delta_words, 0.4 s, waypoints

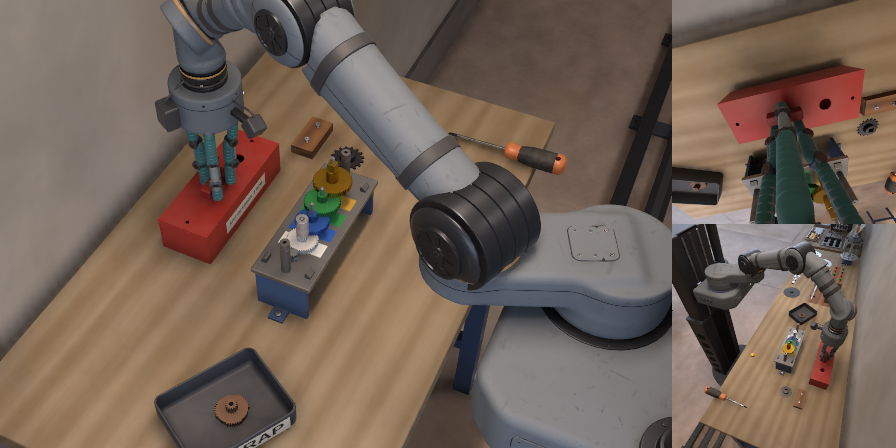R -176 983 976, 0 100 0, -8 0 100, 28. Base. Camera 1059, 0 74 67, 100 0 0

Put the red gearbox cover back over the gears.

R right 69 up 136 near 46 close 15 B500500500
